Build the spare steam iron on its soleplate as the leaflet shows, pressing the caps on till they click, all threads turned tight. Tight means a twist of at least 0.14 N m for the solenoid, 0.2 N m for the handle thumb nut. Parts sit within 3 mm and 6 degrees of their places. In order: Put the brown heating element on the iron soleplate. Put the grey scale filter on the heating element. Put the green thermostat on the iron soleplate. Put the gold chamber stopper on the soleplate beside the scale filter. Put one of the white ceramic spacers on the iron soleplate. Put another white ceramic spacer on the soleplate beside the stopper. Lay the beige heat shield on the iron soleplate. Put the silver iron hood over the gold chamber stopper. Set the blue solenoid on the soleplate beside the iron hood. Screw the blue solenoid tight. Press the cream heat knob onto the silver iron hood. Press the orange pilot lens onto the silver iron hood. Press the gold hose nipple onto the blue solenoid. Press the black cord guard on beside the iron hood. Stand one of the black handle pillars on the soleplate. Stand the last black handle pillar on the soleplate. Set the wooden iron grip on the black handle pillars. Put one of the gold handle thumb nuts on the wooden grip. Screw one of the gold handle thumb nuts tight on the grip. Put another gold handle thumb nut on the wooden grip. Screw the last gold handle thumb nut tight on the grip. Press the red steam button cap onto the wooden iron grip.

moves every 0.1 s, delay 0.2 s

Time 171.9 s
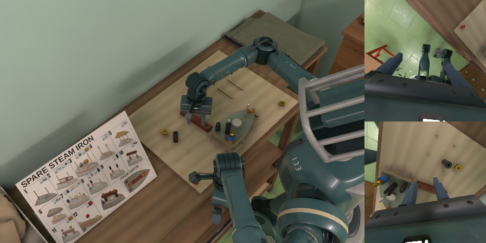C553 R509812485501600500402501521040e570759524 L531779386501600500529500596110e546713312

R476517499501515501500
R489515500501506501500
R495509500500502501500
hold
R500500500
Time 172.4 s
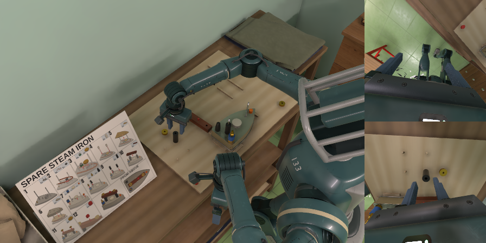C553 R495821484501600500413501549040e562763516 L531779386501600500529500596110e546713312

hold
hold
hold
hold
R500504500
R500509501
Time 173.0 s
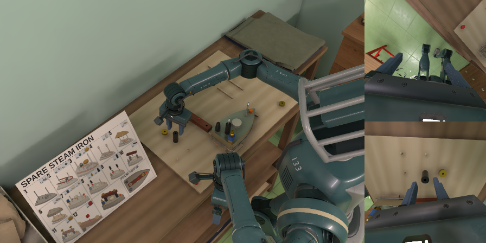C553 R495821484500600500413500549040e563763517 L531779386501600500529500596110e546713312

R500514501
R500516500
R501514500e499503499
R500510500500500500477
R500505500
